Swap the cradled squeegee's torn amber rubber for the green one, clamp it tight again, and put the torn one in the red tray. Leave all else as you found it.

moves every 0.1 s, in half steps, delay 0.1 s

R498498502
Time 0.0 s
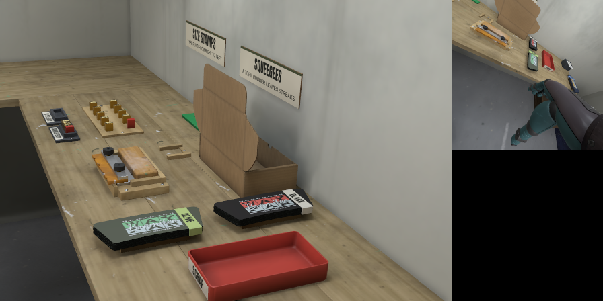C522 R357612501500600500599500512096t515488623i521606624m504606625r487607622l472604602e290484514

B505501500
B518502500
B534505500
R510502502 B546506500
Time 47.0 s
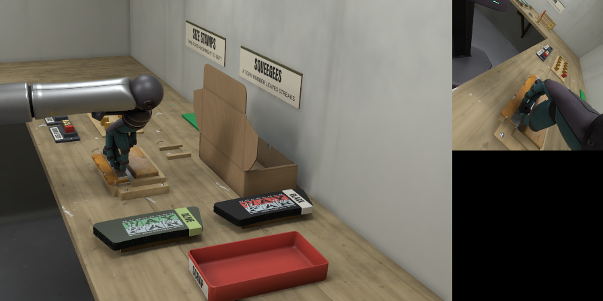C522 R444643574500600500437500578020t515530624i524565625m506564625r489543556l478542551e378595529

hold
hold
hold
R498498502500502500500t500511497i499494499m500495498
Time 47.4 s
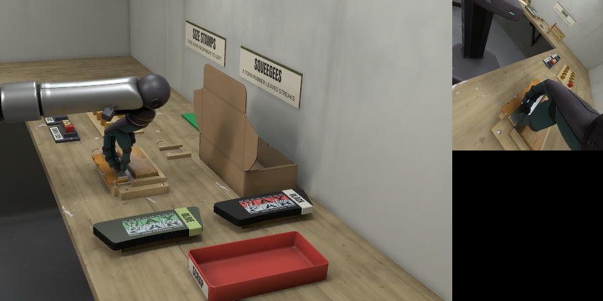C522 R443643574500600500429499571020t515530624i524565625m506564625r489543556l478542551e381595534

R498498502500512500500t500504499i500498499m500498499
R498498500498550500500t500499500i500501500m500501500
R498498500498592500500t500497500i500503500m500503500e441500407
R498498500500626500500t500497500i500504500m500504500
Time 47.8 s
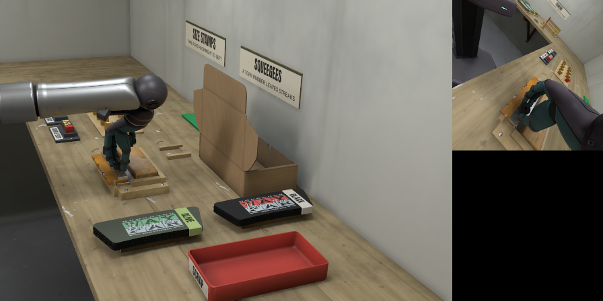C522 R444643574500600499440500580022t515528624i524566625m506565625r489543556l478542551e380595532

R496498499502640498500
R496496501502646498500t500498500i500501500m500502500r500499502l500499501e390460389
R496496501502646498500i500499500r501497503l501497503
R497498503502640498500i500499500r500499506l500499504e409406449
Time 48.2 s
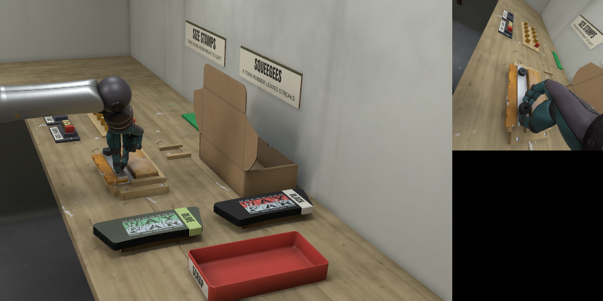C522 R444643573499600498515502599029t515525624i524569625m506568625r490542557l478541551e365591513

R497498503503632497500r500499504l501498504
R495498503503620497500l501499505
R495498503503610497500r500500502
R495500503500602498500r500500502
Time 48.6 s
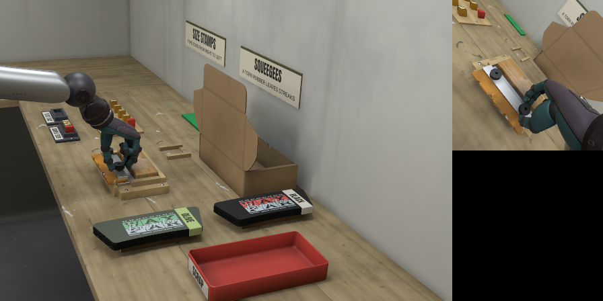C522 R444643574499600499578502563029t515525624i524569625m506569625r490540562l478539557e352572508

R498500502500598498500r500500502l500500502e498326670
R498496500500596498500r500500502
R498492498501596496500r500500502
R499490496501604496500r500500502
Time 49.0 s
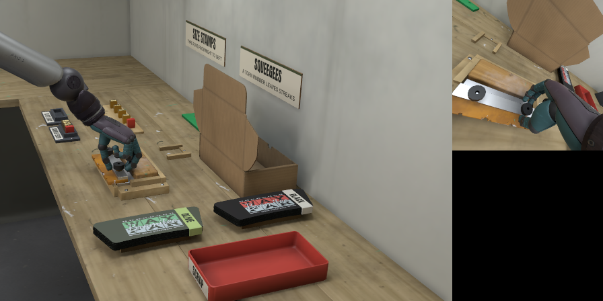C522 R443644574498600500599502512029t515525624i524569625m506569625r490540564l478539559e351544532

R501490496498618498500e522466636
R503492497498632498500e539496609
R502494498498640498500e556522589
R498498500498644500500
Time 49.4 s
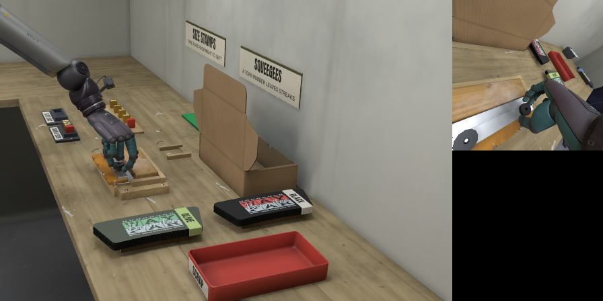C522 R444643574499600501585501447029t515525624i524569625m506569625r490540566l478539560e354535556

R496500501498646500500
R496502501498648502500e583574560
R495502503497648503500
R493504503499648504500
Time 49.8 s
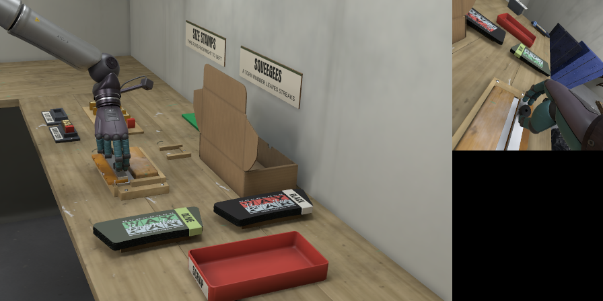C522 R444642573502600501518500402030t515524625i524569625m506569625r490540566l478539560e365542569

R491504502501646504500e578604526
R491502504501626504500e565596511
R493502503501582504500
hold
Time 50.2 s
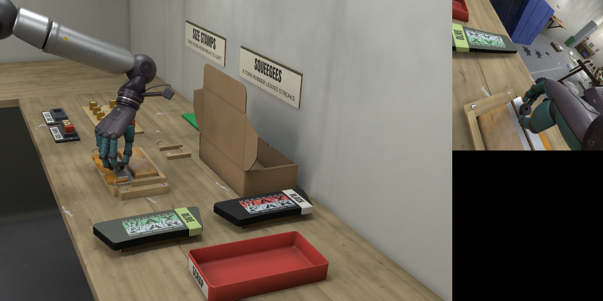C522 R444642574501600500444500417029t515524625i524569625m506569625r490540566l478539560e377557574

hold
hold
hold
hold
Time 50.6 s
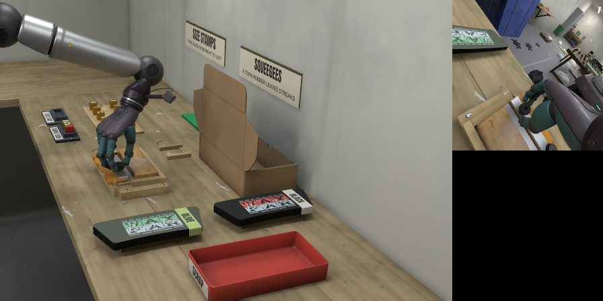C522 R443643574500600500436500424029t515524625i524569625m506569625r490540566l478539560e379561574

hold
R497500497500498500500t500506500i500496500m500495500
R497500497500494498500
R497500497500478498500t500505500i500495500m500495500
R498500498502454498500t500500499i500495500m500500499
R498500498500416500500i500497500
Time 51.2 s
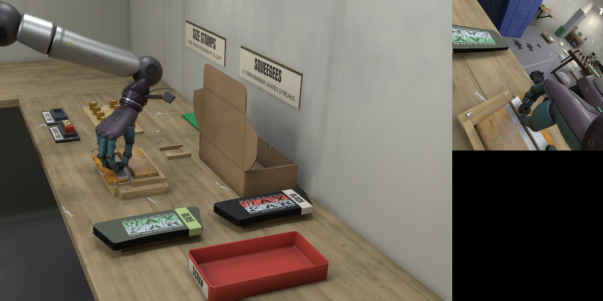C522 R443643574500600500439500421022t515528625i524565625m506565626r490540566l478539560e379560574

R498498498500384500500t500507498i499499499m500497499e444422483
R496496499500360500500t500513498i499498499m500494499r500500497l501501498
R496496501500350500500t500517496i499495498m500492498
R496498499498346500500r500500497l501501497e418420446
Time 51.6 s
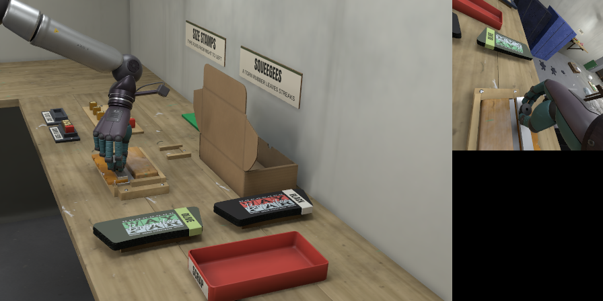C522 R444643574500600501491501400021t516528624i523563625m506564625r490540565l479539559e371549572

R496498499498344498500r500500497
R494498499498344498500t499515496l501500498
R494498499500346498500r500500497l500500498e434466413
R495498497500364500500l500500498
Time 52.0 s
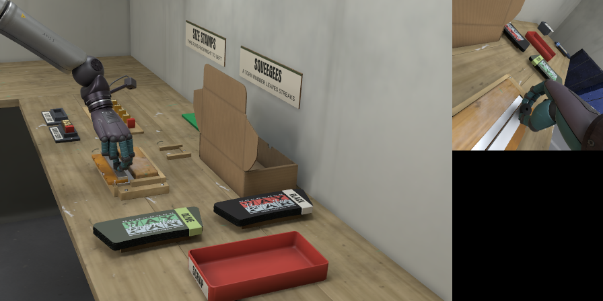C522 R444643574500600501571501430019t516529625i524562625m507564625r490540561l479540556e358537562

R495498497500382498500t498515495r500501497l500500498
R497500497500396498500e478536372
R497500497500402498500t498514496m499492497r500501498l500501498
R499498496500406498500e488608317
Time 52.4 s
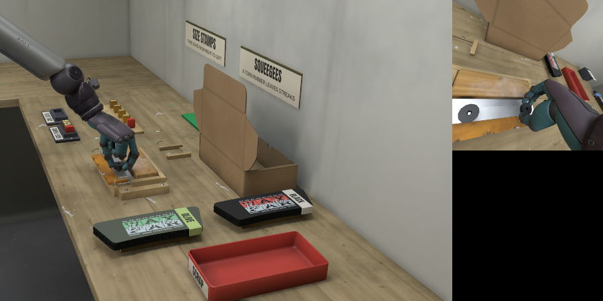C522 R443643574499600500600501495019t516530624i524563625m507565625r490541558l479540553e351536546

R499498496503406497500
R501496494503404497500m500491497r500501499l500501499
R501496494504398499500
R501496494504390499500
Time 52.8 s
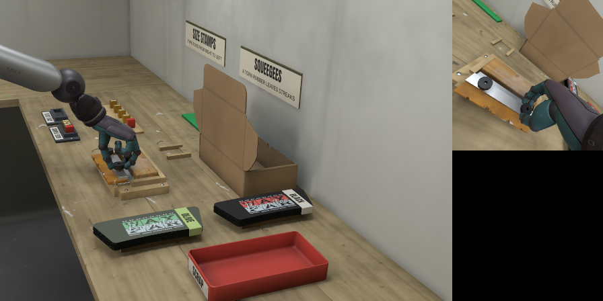C522 R443643574499600499588501547019t515530624i524563625m506564625r490541557l478541552e350556518

R501496494502378498500i500496499r499501499e549674456
R501496496502364498500
R501498496502352500500
R500498498504346501500e614580592
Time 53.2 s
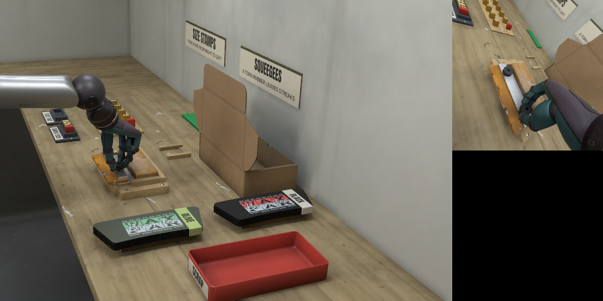C522 R443643574500600498540501592019t517529624i524563625m507564625r490543556l478542551e357583508

R500498500504344501500t497514496
R498498500503346503500
R498496502502378502500
R498494502502426502500
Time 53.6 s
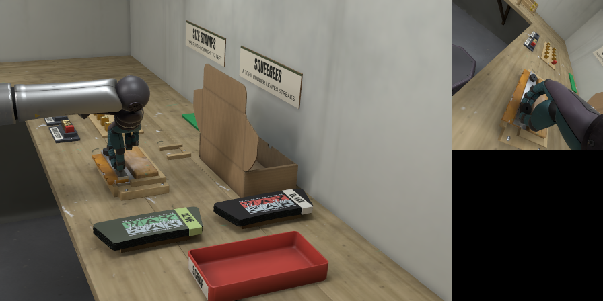C522 R443643573501600500455501590019t515530624i525563625m507565626r489543556l478542551e375593524

R496490501
R496486501
R498484502t500512496i499497499m499490496e504504509
R498484502t500511497m499491496e505502507
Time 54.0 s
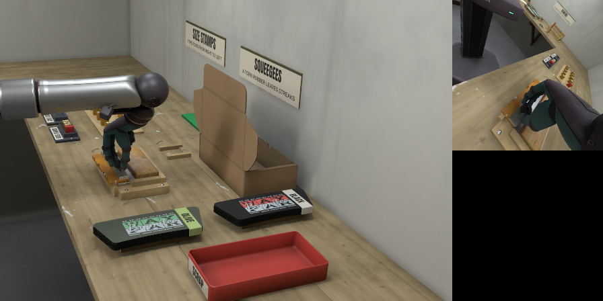C522 R443642573501600501430500571019t513530624i524562625m507565626r489543556l478542551e380593534

R498488500t501511497
Ri499498500
hold
hold
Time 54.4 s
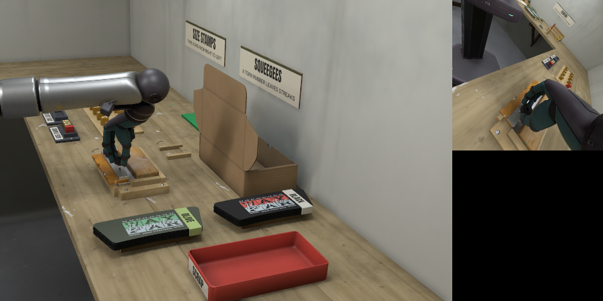C522 R443640574500600501429500571019t514529624i524563625m506565625r489543556l478542551e381593534

hold
hold
hold
R494494499500506500500
R488488497500516500500
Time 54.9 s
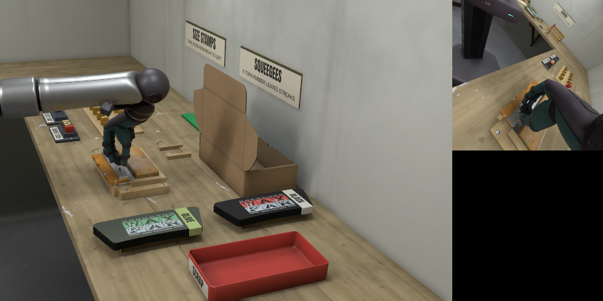C522 R443640574500600501429500571019t514529624i523563625m506565625r489543556l478542551e381593534

R477484491500538500500
R467482484500564500500
R452486477500592500500e398484370
R441490472500612500500t501514497i500496499m500490496e372478360
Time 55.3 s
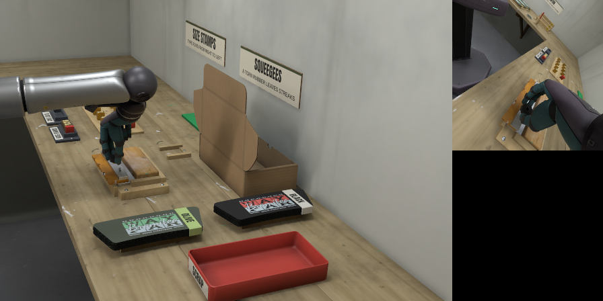C522 R440638572500600500449500586019t514529624i523563625m506565625r489543556l478542551e376591526

R435500471500624500500e348470365
R433512470502626500500
R436534473502620498500t502514496
R442554476502608498500
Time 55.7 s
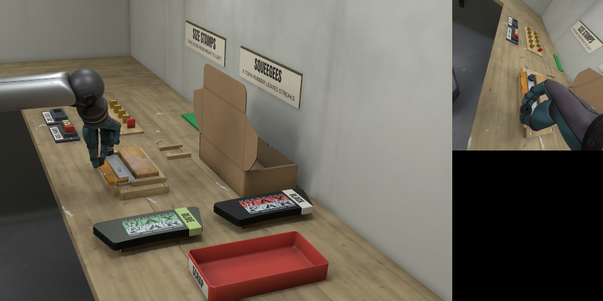C522 R430638567500600498515502599019t514530625i524562625m506565625r489543556l478542551e353586504

R455570482502582498500e409458467
R468574489502556498500
R483566494502530498500
R490550498t500509497i499499499m499492496
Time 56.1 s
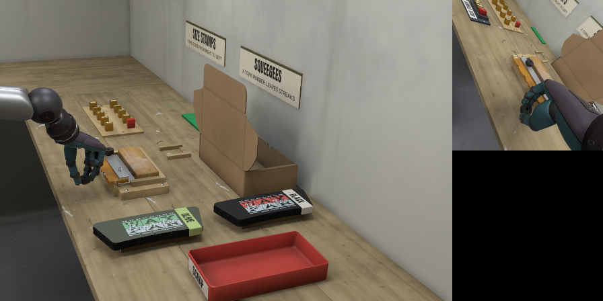C522 R423649564500600499557501582019t515530625i524562625m506565625r489543556l478542551e336578497

R496532499
R496518501500502500500m500492497
R498510502
hold
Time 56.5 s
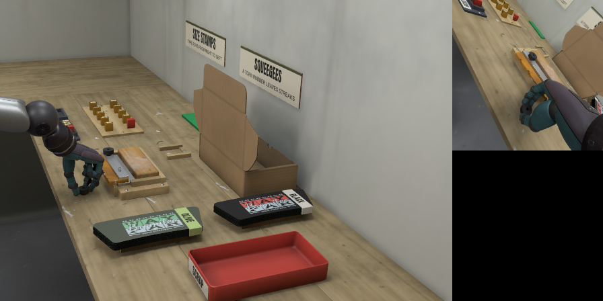C522 R423655563500600500560500580020t515529624i523563625m506564625r489543556l478542551e336579496

hold
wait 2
Rt500511498i500498500
hold
R498496502t500511497
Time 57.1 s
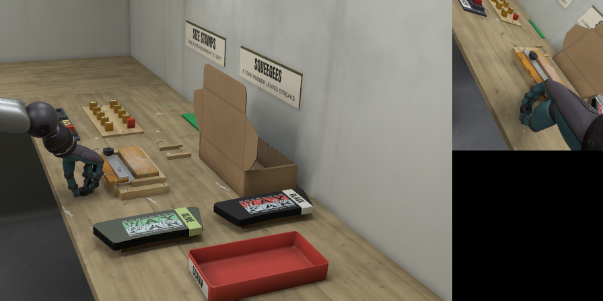C522 R423656563500600500560500580020t515529624i523563625m507565625r489543556l478542551e336579496

Rm499491496
hold
hold
Rt500508498m500493497
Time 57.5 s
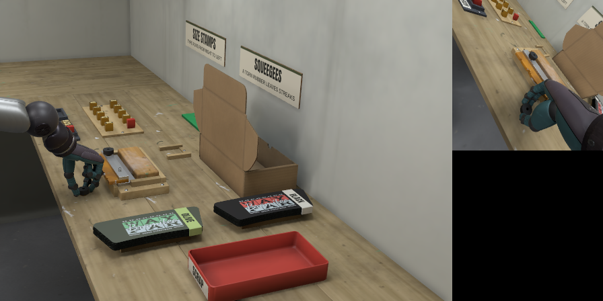C522 R423655563500600500560500580019t515529624i524563625m506564625r489543556l478542551e336579496

Rt500503500i500499500m500498500
Rt500499500i500501500m500501500
Rt500497500i500504500m500503500
Rt500496500i500506500m500505500
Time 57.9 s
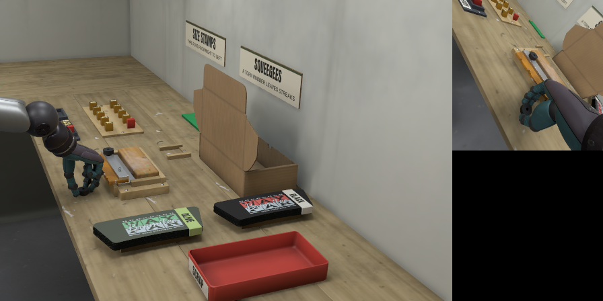C522 R423655563500600500560500580022t514527625i524563625m506566625r489543556l478542551e336579496

Rt500491499i500510500m500510500r500500503l501498502
Rt501493500m500506500r500499504l500499503
Rt501496500r500498507l501498506
Rr500499504
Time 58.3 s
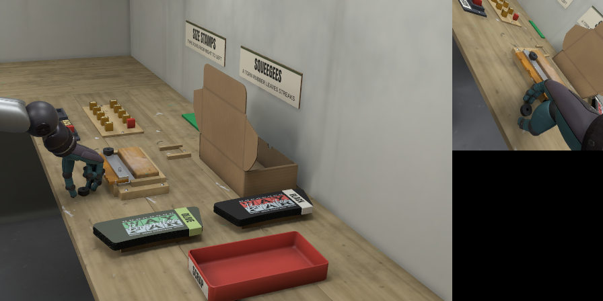C522 R423655563500600500560500580039t515519624i524573625m506574625r490542559l478540554e336579496

Rr500501503l500500503
Rr500500502l500500502
R498492502r500500502
R498484502
R499466504500506500500r500499501l501500501
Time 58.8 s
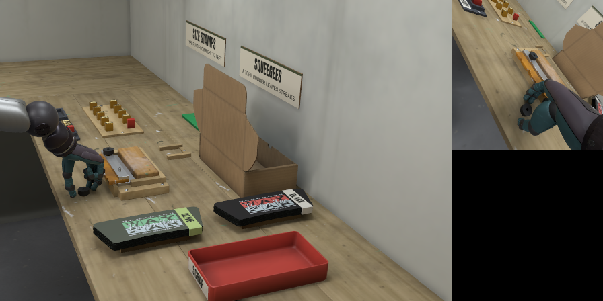C522 R423655564500600500560500580040t515519624i524574625m506574625r490541564l478539559e336579496

R500452508500518500500
R502434517500540500500r500499501
R504424526500562500500e484356570
R507428534500576500500e488320614
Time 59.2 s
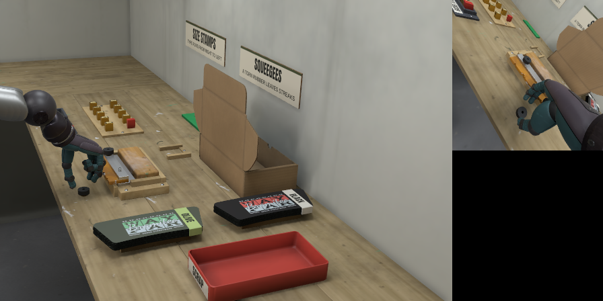C522 R423648564500600500567500574040t515519625i524574625m506574625r490540566l479539560e334571499

R506438538500584500500e496308661
R506450538500588500500e500316699
R506462536500588498500e503344720
R508470535500586498500e506384715
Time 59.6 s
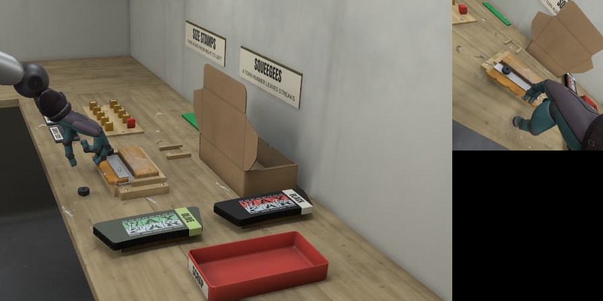C522 R424638570498600499593502537040t515519625i524574625m506574625r490540566l479539560e334541521

R509476533501588496500e509426687
R510480535501594496500e516460645
R512486538499600496500e531488608
R513492542498610498500e553508582
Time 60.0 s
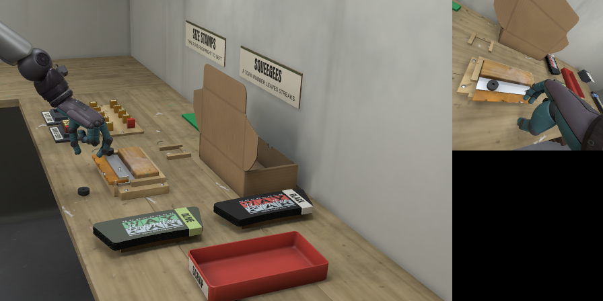C522 R426635576498600500599502487040t515519625i524574625m506574625r490540566l479539560e335525553

R513496544498618498500e575526568
R512498548498624498500e590540564
R509502549498626500500
R509504551498626502500
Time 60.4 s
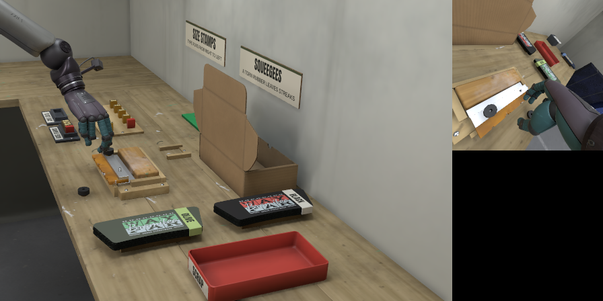C522 R428634583500600501571500430040t515519625i524574625m506574625r490540566l479539560e345528566

R506508553500628502500
R506514553500626502500e601586562
R507520551500624502500e596594555
R506526545500612502500e584594546
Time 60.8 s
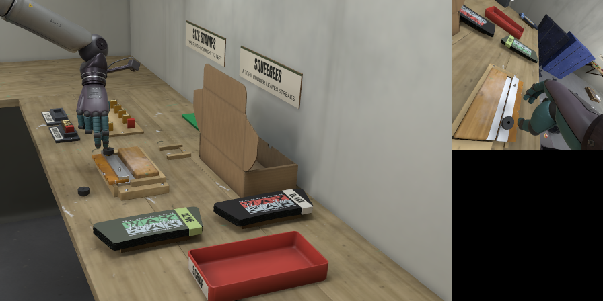C522 R431634592501600500507500400040t515519625i524574625m506574625r490540566l479539560e361539577

R506530538502598502500
R504534528502570502500
R502534517502546500500
R501528506500524500500e516528520
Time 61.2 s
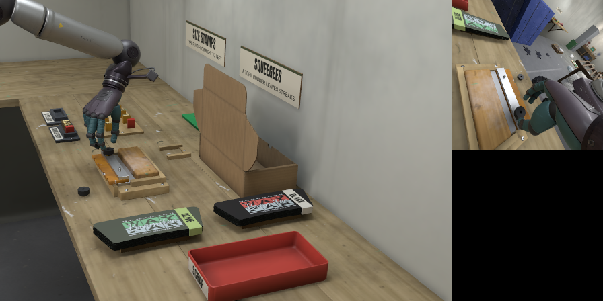C522 R432639599500600500451500413040t515519625i524574625m506574625r490540566l479539560e373553584

R500520502e506514520
R500510500e501506515
Re501502506
R498502498
